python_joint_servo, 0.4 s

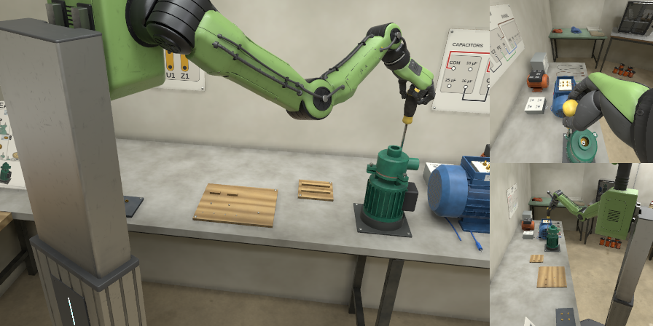R joints 46 27 69 -81 76, 690 -453 387, 47 17 -86, 19 -98 -9, 25, tips 15 26 125, 24 64 125, 6 68 125, -10 42 57. Torso joints 924. Base. Camera -530 -760 767, 72 52 -46, 60 -80 2
arm.servo_j([0.811, 0.480, 1.206, -1.411, 1.332])
arm.gripper.move(0.025)
arm.move_thumb(0.015, 0.026, 0.125)
arm.move_index(0.024, 0.064, 0.125)
arm.move_middle(0.006, 0.068, 0.125)
arm.move_ring(-0.010, 0.042, 0.057)
torso.move(0.924)
base.move(0.000, 0.000, 0.000)

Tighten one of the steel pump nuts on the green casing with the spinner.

arm.servo_j([0.722, 0.487, 1.299, -1.333, 1.500])
arm.gripper.move(0.010)
arm.move_thumb(0.017, 0.048, 0.118)
arm.move_index(0.023, 0.058, 0.122)
arm.move_middle(0.006, 0.057, 0.122)
arm.move_ring(-0.010, 0.043, 0.056)
